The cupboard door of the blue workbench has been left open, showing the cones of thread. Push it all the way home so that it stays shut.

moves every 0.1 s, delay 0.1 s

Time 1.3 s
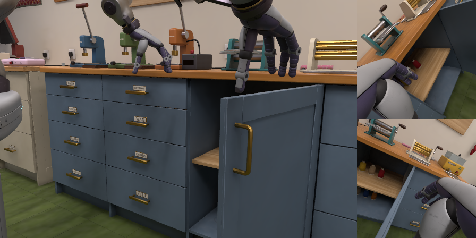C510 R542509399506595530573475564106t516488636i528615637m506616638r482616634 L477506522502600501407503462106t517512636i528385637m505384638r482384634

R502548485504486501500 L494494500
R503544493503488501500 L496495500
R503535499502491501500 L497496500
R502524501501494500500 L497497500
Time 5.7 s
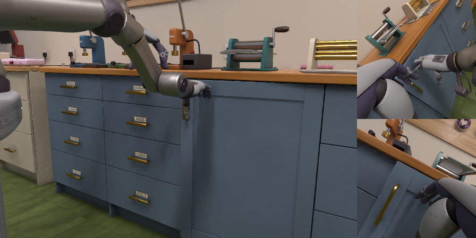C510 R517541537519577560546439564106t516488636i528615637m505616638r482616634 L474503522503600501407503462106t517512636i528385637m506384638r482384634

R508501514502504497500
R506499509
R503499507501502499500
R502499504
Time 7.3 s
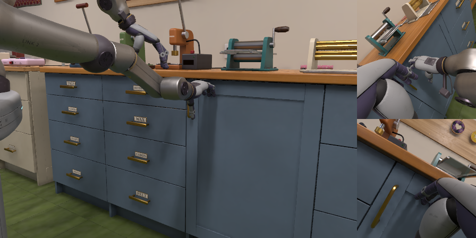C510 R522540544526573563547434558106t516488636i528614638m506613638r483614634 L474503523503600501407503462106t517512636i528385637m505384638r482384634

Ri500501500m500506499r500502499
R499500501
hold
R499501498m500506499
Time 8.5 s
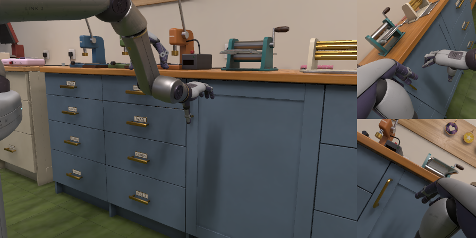C510 R516541518525575562547435559106t517488636i528615637m506616638r482616634 L474503522503600501407503462106t517512636i528385637m506384638r482384634

R496500474
R498501483500500500500
R499501493
hold
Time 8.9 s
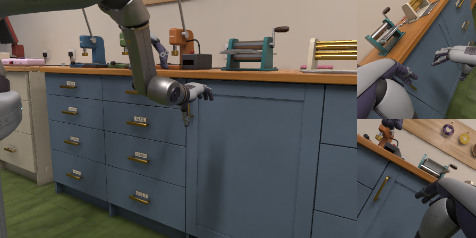C510 R515541510525574562547435559106t517488636i528615637m506616638r482616634 L474503522503600501407503462106t517512636i528385637m506384638r482384634

hold
hold
hold
hold
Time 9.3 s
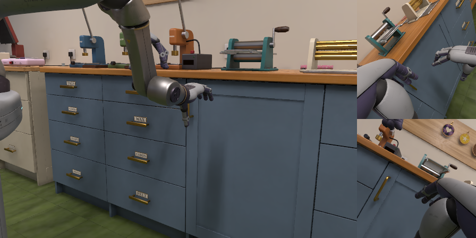C510 R515541510525575562547435560106t517488636i528615637m505616638r482616634 L474503522503600501407503462106t517512636i528385637m506384638r482384634

hold
hold
hold
hold
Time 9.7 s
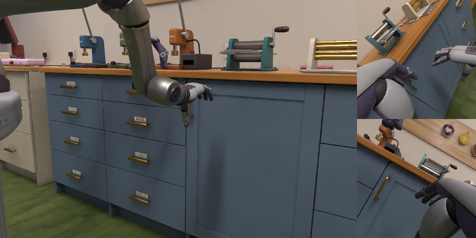C510 R515541510525575562547435560106t517488636i528615637m505616638r482616634 L474503522503600501407503462106t517512636i528385637m506384638r482384634

hold
hold
hold
hold
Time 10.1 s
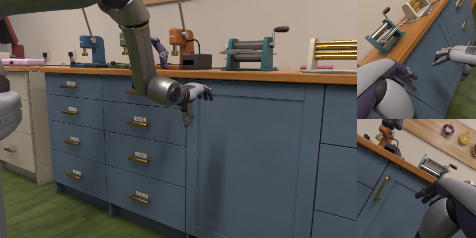C510 R515541510525575562547435560106t517488636i528615637m505616638r482616634 L474503522503600501407503462106t517512636i528385637m506384638r482384634

hold
hold
hold
hold
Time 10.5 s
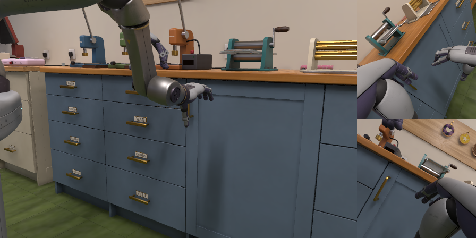C510 R515541510525575562547435560106t517488636i528615637m506616638r482616634 L474503522503600501407503462106t517512636i528385637m505384638r482384634

done
